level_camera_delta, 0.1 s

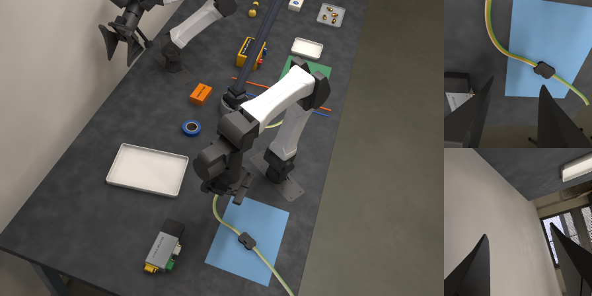R -260 922 1082, -34 49 -80, 89 -12 -45, 75. L 111 920 597, 3 99 -15, 91 -9 -41, 56. Camera 1861, 7 78 62, 100 -9 0

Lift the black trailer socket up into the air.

L505508489495484501500
